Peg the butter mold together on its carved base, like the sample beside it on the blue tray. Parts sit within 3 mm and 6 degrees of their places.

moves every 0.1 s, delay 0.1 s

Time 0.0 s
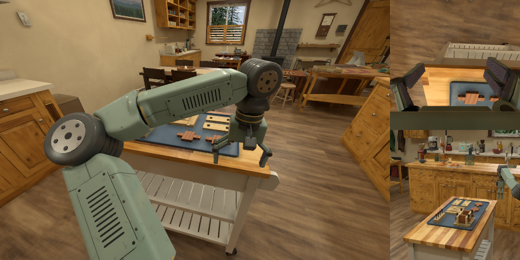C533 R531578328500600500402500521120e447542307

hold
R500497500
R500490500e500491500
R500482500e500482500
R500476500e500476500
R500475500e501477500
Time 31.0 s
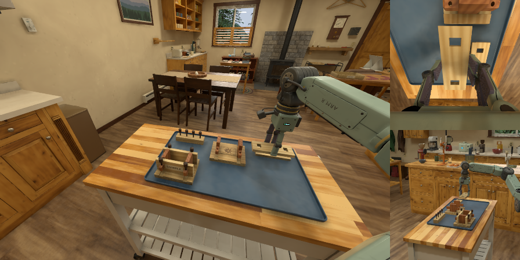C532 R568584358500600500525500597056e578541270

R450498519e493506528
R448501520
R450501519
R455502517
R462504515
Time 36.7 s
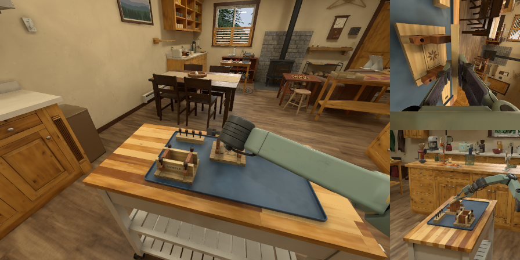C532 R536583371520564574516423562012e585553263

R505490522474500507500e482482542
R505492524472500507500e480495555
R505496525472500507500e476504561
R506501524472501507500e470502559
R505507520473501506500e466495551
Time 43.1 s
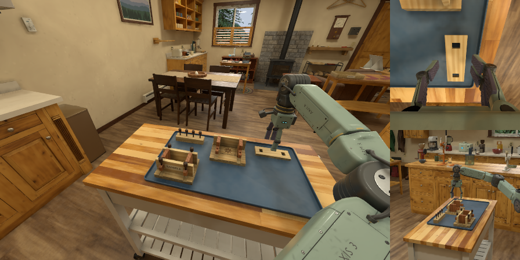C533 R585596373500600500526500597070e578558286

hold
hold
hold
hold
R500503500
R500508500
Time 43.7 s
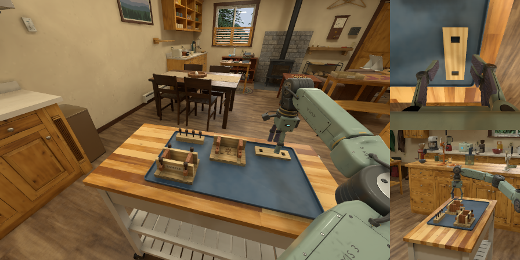C532 R586597373500600500525500597070e579558286

R500514500
R500518500
R500518500
R500515500
R500509500
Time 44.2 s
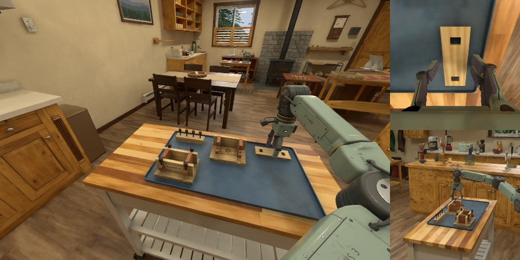C533 R586605373500600500526500597070e580562285

R500505500
hold
hold
R500499500500500501480
hold
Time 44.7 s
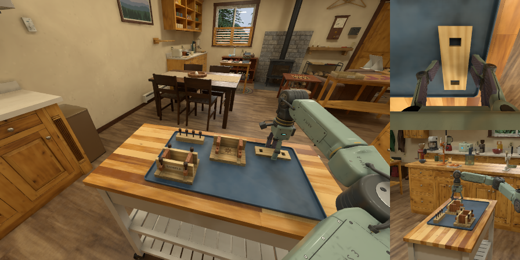C533 R586607373500600500526500597070e581563285

R500500500
hold
hold
hold
R500500500500500499494
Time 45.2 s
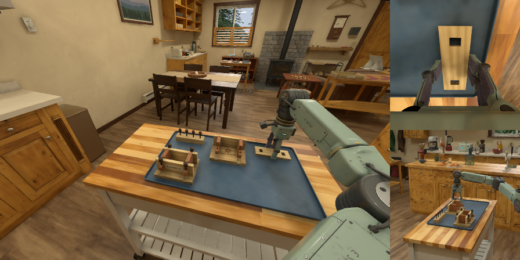C532 R586607373499600500526500597056e581563285

R500496500
R499489500
R495476500
R491464499
R486456499
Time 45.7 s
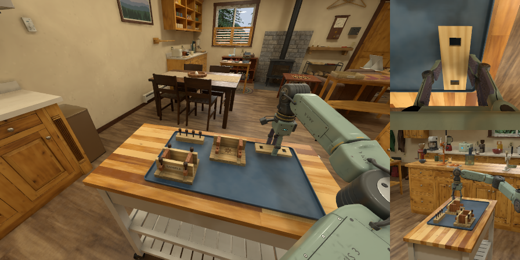C533 R585598373500600500526500597056e579558286

R479455498
R467467498
R457481498
R449492497
R444498496500500501500
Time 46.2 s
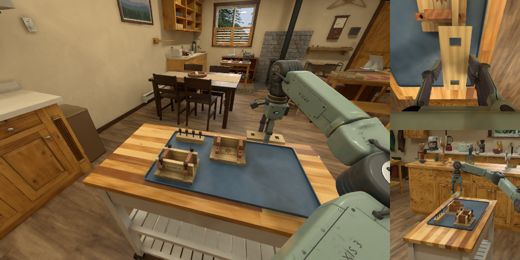C533 R566583372501600500526500597056e575550287

R443500496
R444501497
R450502497
R459504497
R473504498
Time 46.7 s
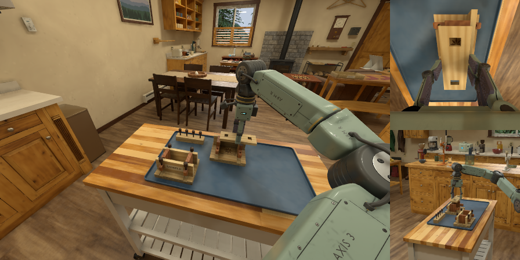C533 R538584371500600500526500597056e572548291

R488504500
hold
R500501500
hold
hold
R500501500
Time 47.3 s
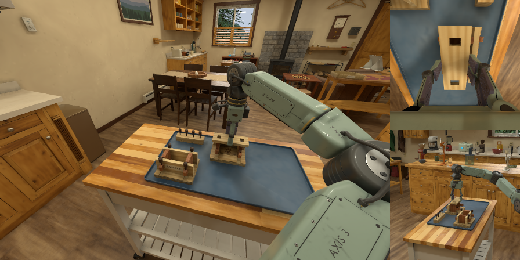C532 R535585370500600500526500597056e572549292

R500502500
R500503500
R500504500
R500504500
R500503500500500501514
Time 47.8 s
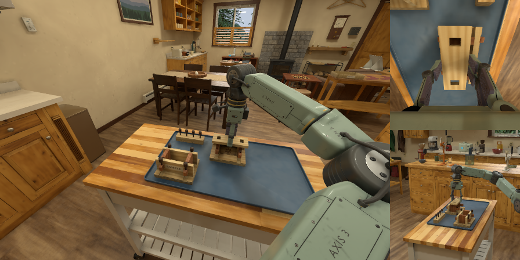C533 R535587370500600500526500597056e572549291

hold
hold
hold
hold
hold
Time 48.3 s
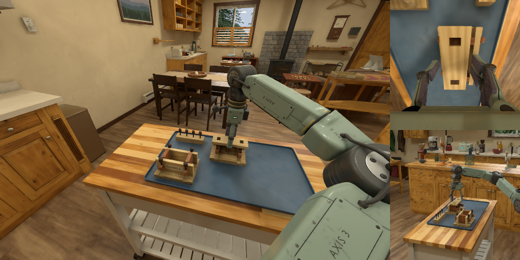C533 R535587370499600500526500597070e573550291

R500500500501500500500
R500499499504500499500
R500497498510500497500
R499494495518500495500
R498492493526500493500
R498494491530500492500
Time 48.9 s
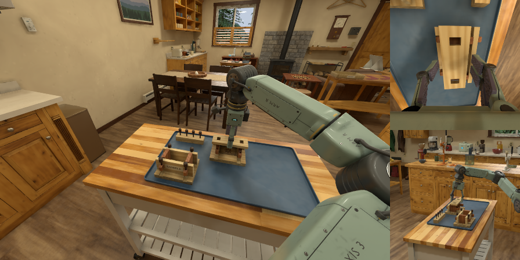C533 R535585369505598520525480595070e578548279

R498497490531500492500
R498500490532500492500e519514454
R498502490531500493500e516520461
R498505493527500494500
R499507499521499495480
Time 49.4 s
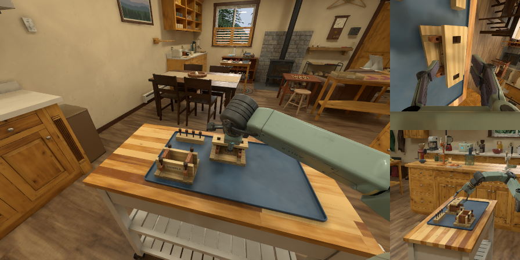C532 R534585364518570569518428567070e587556258

R501509508512499497500
R503511513505500498500
R503509513
R502506509
hold
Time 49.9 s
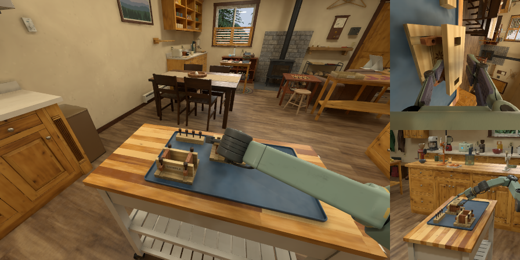C533 R535589368521557579514418555050e588561259

R501501501
hold
hold
R500498500
R500495500
R500491500
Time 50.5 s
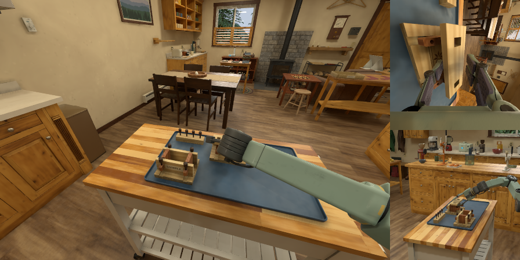C533 R535589369521557579514418556050e588560259

R500488501501500500500
R500490501
R500494500500500500460
R500497500500500500460
R500499500500500500460
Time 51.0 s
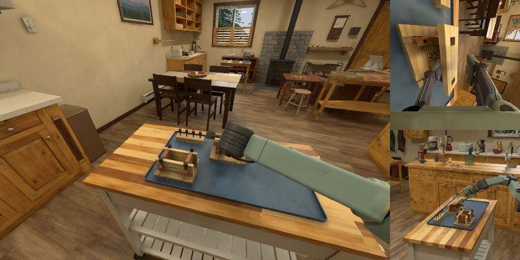C533 R535585369521557580514418555048e588559259

R500500500500500500463
hold
hold
hold
R500500500
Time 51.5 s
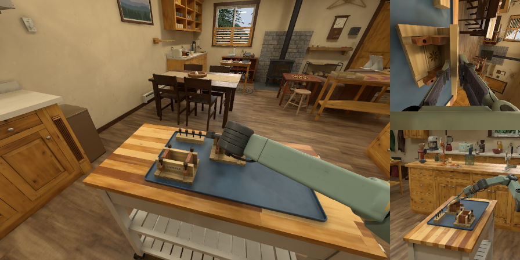C532 R535585369521557580514418555012e588559259

hold
R500497499497500501500
R500493497492500502500
R499489494485500504500
R498487491479500505500
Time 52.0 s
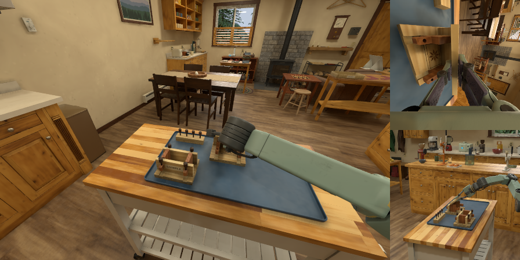C533 R535583368520563575516423561012e586554260

R497488489474500507500
R496491489472500507500e489490530
R496495488470500508500e490500538
R496500487470500508500e488499537
R496508487471499507500e486492530
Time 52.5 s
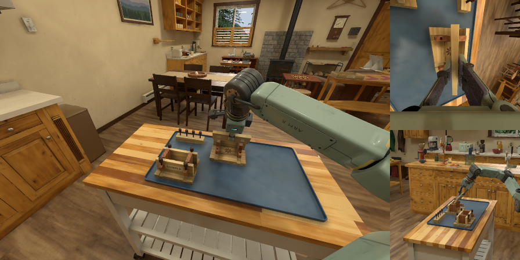C533 R533578362508593536524463590012e580549274

R497515488474499506500e487493524
R498523492481500504500
R500527497489501502500
R500526499495500501500
R500522500
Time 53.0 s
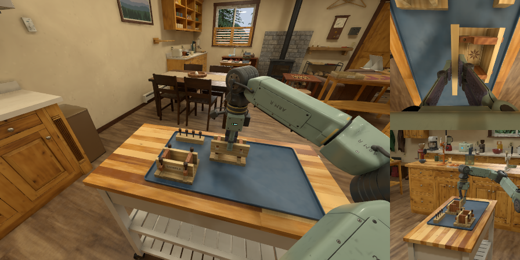C533 R532589358500600501525499597012e578551283

R500514501500500500500
R500508501
R500503500
hold
hold
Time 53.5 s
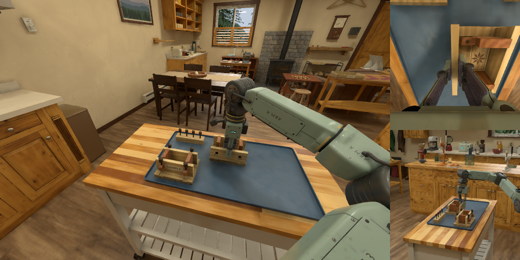C533 R532594358500600500525500597012e578553283

hold
R500501500
R500501500501500499500
R500503500502500499500
R501503501503500499500
R501503501
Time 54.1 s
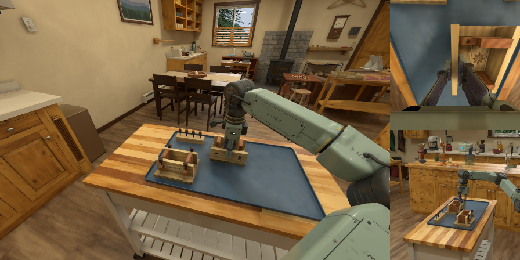C532 R532595358501600503525497597012e579553282

R500502500502500500510
R500501500
hold
hold
hold
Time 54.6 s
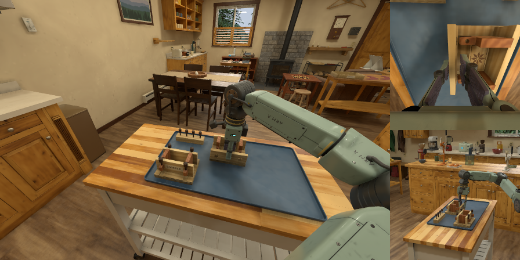C533 R532596359501600505525495597022e579553281

R500500500500500500491
hold
hold
hold
hold
R500500501
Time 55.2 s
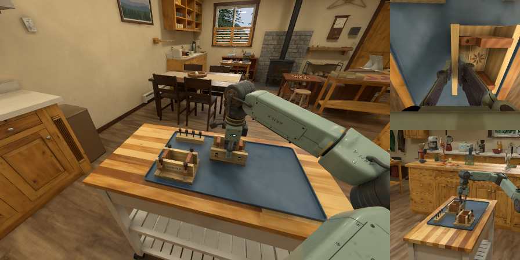C532 R532596359501600505525495597013e579553281

R501500503
R502500507
R502500511
R503500514
R503500514
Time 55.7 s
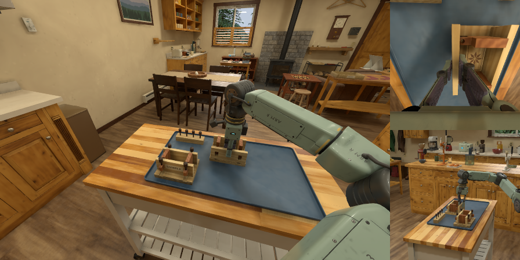C532 R533596362501600504525495597013e578553284

R503500511
R502500507
hold
hold
hold
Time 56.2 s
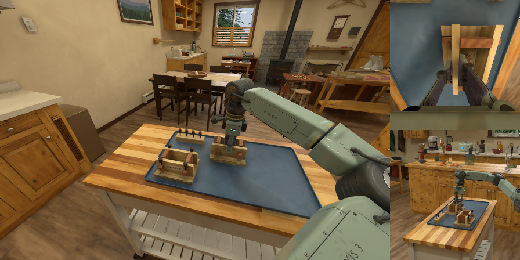C533 R534596366501600504525495597013e577554286

R500500500500500500511
hold
hold
hold
hold
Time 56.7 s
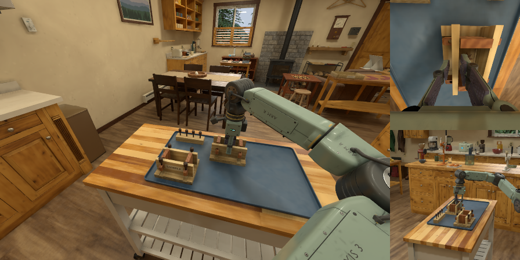C533 R534596366501600504525495597024e577554286

R500497500
R500493500
R500485500
R498479501500500500506
R492478508
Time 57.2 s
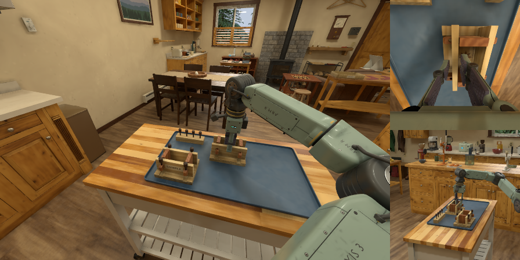C532 R534590366501600505525495597025e576551287

R484481517
R475488526499500500500
R468495532498500500500
R466498534498501500500
R466499535
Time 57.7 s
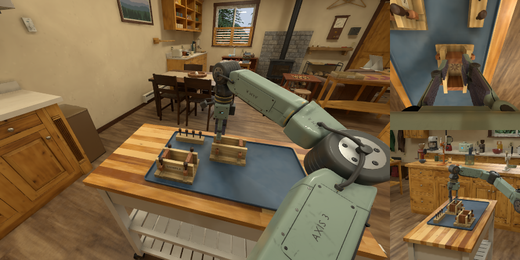C533 R521584380501600502526498597030e563547303

R469501531500500500500
R475504525500500500500
R479506521500500501500
R482506519
R487505514500500500500
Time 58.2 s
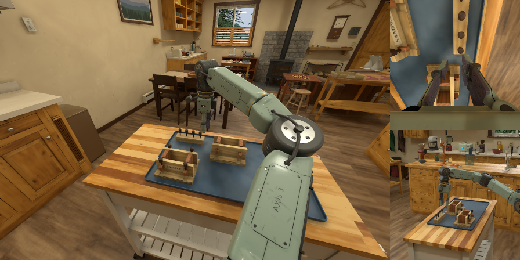C533 R508586393500600500526500597030e548549316

R492503509
R496502504
hold
hold
hold
R500503500
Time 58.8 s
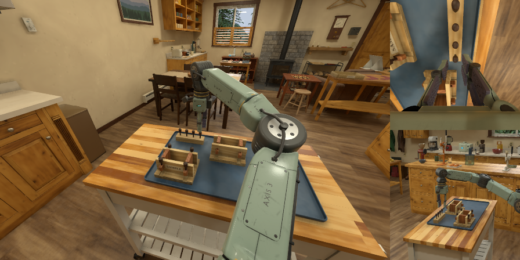C532 R505587396500600500526500597030e545549318

R500507501
R500512501
R499513501
R499510500
R500506500
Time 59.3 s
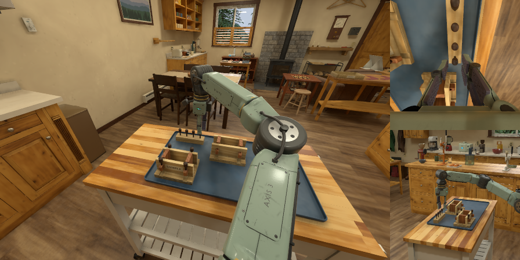C533 R505592396500600500526500597030e546551318

hold
hold
R500500500500499500479
hold
hold
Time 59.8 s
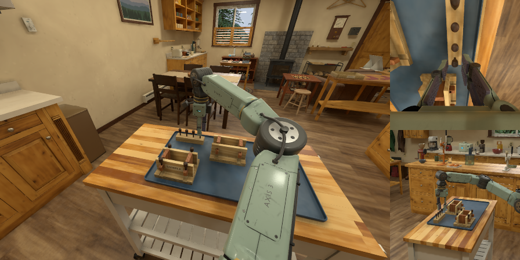C532 R505593396500600500525500597028e547552318

hold
hold
hold
R500499500
R500496500500500500495
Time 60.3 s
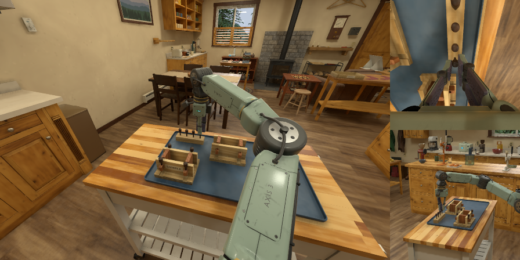C533 R505593396500600500525500597013e547552318

R500491500500500500504
R500481500
R501471498
R506464493
R513462486500500500500
